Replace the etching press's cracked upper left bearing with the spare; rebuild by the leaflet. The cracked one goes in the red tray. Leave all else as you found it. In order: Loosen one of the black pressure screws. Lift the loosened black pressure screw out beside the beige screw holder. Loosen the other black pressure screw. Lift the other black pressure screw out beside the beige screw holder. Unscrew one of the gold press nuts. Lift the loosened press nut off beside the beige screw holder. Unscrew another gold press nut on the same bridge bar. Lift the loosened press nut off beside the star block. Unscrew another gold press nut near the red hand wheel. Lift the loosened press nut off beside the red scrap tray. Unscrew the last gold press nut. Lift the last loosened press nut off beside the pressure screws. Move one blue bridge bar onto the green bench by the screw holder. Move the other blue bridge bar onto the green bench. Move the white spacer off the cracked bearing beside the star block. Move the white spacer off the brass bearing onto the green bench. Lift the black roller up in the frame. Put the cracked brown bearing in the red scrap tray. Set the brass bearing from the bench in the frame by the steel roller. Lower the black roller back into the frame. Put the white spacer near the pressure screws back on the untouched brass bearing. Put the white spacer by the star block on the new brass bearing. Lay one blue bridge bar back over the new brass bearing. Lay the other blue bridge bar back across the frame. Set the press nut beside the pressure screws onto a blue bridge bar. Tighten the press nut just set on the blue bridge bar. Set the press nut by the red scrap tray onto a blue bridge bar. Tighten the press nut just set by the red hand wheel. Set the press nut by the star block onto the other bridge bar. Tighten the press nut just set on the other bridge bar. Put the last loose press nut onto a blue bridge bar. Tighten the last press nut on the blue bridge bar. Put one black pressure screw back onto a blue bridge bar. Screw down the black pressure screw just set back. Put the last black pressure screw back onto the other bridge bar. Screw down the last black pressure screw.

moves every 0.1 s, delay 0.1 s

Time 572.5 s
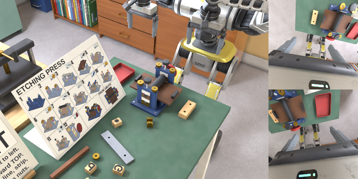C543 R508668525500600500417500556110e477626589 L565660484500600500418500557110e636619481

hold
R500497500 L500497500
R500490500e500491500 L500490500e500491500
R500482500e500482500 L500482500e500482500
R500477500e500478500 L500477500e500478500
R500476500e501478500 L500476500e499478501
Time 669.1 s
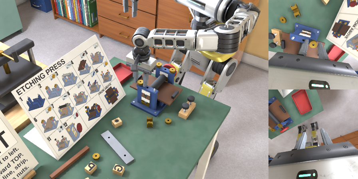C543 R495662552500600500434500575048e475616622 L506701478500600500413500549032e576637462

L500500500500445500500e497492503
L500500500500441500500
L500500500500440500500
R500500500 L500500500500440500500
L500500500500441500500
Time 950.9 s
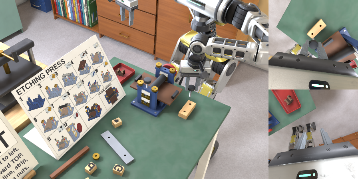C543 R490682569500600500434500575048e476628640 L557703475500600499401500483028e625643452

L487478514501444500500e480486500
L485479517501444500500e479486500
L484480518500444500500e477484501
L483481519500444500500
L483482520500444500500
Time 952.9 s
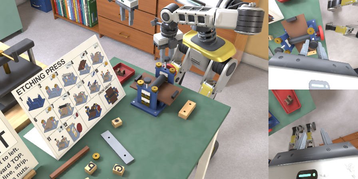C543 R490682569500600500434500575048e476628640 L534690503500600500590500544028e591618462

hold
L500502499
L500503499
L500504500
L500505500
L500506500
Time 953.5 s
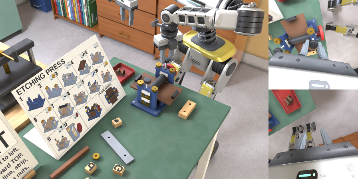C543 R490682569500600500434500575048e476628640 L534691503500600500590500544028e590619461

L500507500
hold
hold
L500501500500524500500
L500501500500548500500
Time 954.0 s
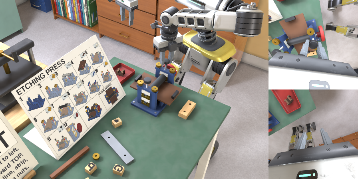C543 R490682569500600500434500575048e476628640 L534693503500600500595500532028e590621461

L500502500500557500500
L500502500500558500500
L500502500500558501500e500508497
L500502500500558501500
L500501500500559500500
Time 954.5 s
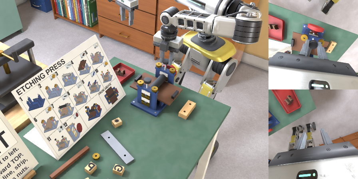C543 R490682569500600500434500575048e476628640 L534693503500600500566500425028e590626459

L500501500500559500500
L500501500500558500500
L500501500500558500500e500507498
L500501500500559500500
L500501500500559500500
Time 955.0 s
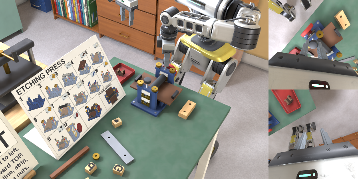C543 R490682569500600500434500575048e476628640 L534693502500600500474500403028e589631458

L500501500501558500500
L500501500501558500500e501505498
L500501500500558500500
L500501501500558500500
L500501500500558500500
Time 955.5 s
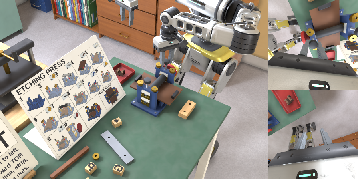C543 R490682569500600500434500575048e476628640 L534693502500600499402500478028e589634457

L500501500500558500500
L500502500500558500500e500505499
L500502500500558500500
L500501500500558500500
L500501500500558500500
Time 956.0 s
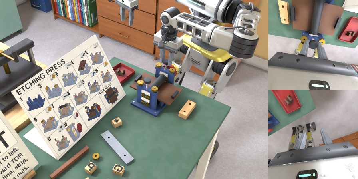C543 R490682569500600500434500575048e476628640 L534693502500600500435500576028e589638456

L500501500500557500500
L500501500500557500500e499504500
L500501500500558500500
L500501500500554500500
L500501500500534500500
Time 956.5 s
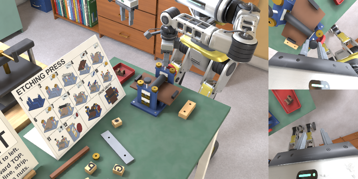C543 R490682569500600500434500575048e476628640 L534693502500600500535500594028e589641456

hold
hold
hold
L500500500500475500510
L500500500500450500509e499493502
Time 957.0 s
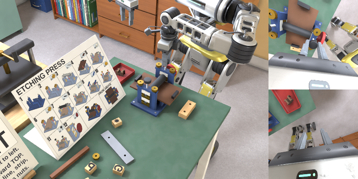C543 R490682569500600500434500575048e476628640 L534693502500600500531500595038e588641456

L500499500500441500500
L500499500500441500500
L500500500500440500500
L500500500500440500500e501491501
L500499500500441500500
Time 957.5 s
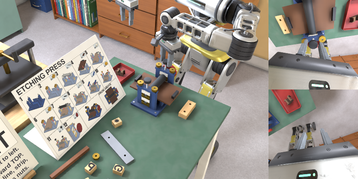C543 R490682569500600500434500575048e476628640 L534693503500600500428500570037e589637456

L500500500500441500500
L500500500500440500500
L500500500500440500500
L500500500500440500500e502492501
L500500500500441500500
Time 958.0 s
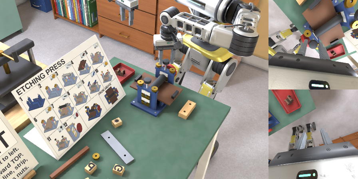C543 R490683569500600500434500575048e476628640 L534693503501600500406500466037e589634457

L500500500500441500500
L500500500500440501500e502492501
L500500500500440500500
L500500500500441500500
L500500500500441500500e501490503
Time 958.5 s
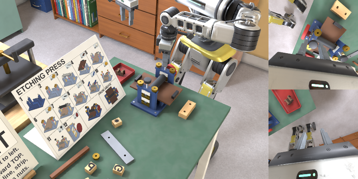C543 R490682569500600500434500575048e476628640 L534693502500600500489500401037e589630458

L500500500500440500500
L500500501500440500500
L500500500500441500500
L500500500500441500500
L500500500500440500500e501488504
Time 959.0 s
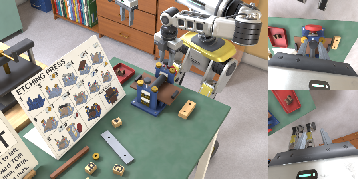C543 R490682569500600500434500575048e476628640 L533693503500600500585500447037e590626459

L500500500500440500500
L500499500500449500463
L500500500500490500500
L500500500500534500500
L500500500500555499500
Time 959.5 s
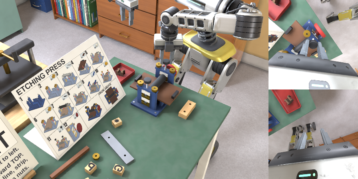C543 R490682569500600500434500575048e476628640 L534693503500600500599500484028e590623460

L500500500500559500500e499508497
L500500500500560500500
L500501500499560500500
L500500500500559500500
L500500500500559500500
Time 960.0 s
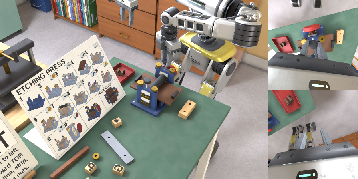C543 R490682569500600500434500575048e476628640 L534693503500600500530500405028e590629458

L500500500500559500500e499506499
L500500500500559500500
L500500500500559500500
L500500500500560500500
L500500500500560500500e499505499
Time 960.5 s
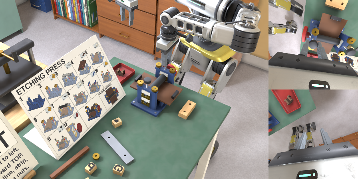C543 R490682569500600500434500575048e476628640 L534693502501600500420500440028e589633457

L500500501500559500500
L500500501500559500500
L500500501500559500500
L500500501500559500500e500504499
L500500501500559500500
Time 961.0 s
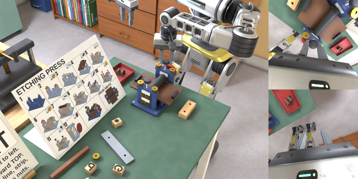C543 R490683569500600500434500575048e476628640 L534693502500600500406501534028e589636456

L500500501500560500500
L500500501501560500500
L500500501501559500500e500506499
L500500501500559500500
L500500500500559500500
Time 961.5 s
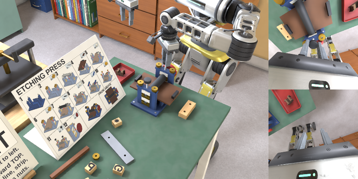C543 R490682569500600500434500575048e476628640 L533693502500600499489501599028e588640456

L500500500501555500500e501505499
L500500500500535500500
hold
hold
hold
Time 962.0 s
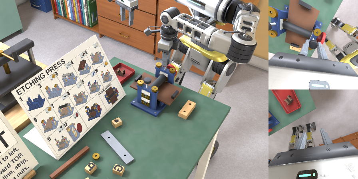C543 R490682569500600500434500575048e476628640 L533693503500600500541501591028e588641456

L500500500500475500510
L500500500501451500509
L500500500501441500500e501493501
L500500500500440500500
L500500500500440500500
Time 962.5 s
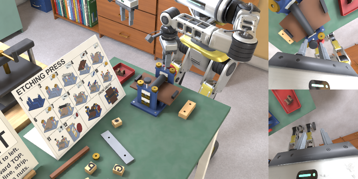C543 R490682569500600500434500575048e476628640 L533693502500600500462500593037e589639456

L501500500500441500500
L500500500500441500500e501492501
L500500500500440500500
L500500500500440500500
L500500500500441500500
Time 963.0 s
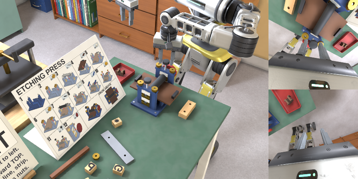C543 R490682569500600500434500575048e476628640 L534693502500600499400500507037e589636456

L500500500500441500500e501492501
L500500500500440500500
L500500500500440500500
L500500500500441500500e501492502
L500500500500441500500
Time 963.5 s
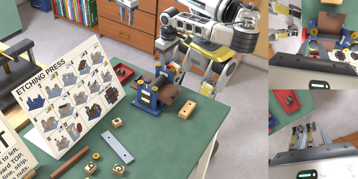C543 R490683569500600500434500575048e476628640 L534693502501600500450500413037e589632457

L500500501500440500500
L500500500500440501500
L500500500500441500500e502490502
L500500500500441500500
L500499500500440500500
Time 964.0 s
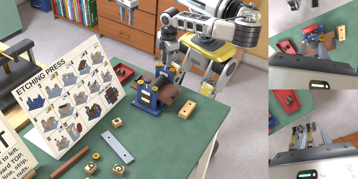C543 R490682569500600500434500575048e476628640 L534693503500600500556500417037e590627458

L500500500500440500500
L500500500500441500500e500489504
L500500500500441500500
L500500500500448500463
L500500500500490500500
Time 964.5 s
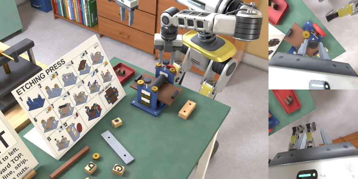C543 R490682569500600500434500575048e476628640 L534693503499600500599501510032e590622460

L500500500500535499500
L500500500500556499500
L500500500500559500500e500508497
L500500500500559500500
L500500500500560500500
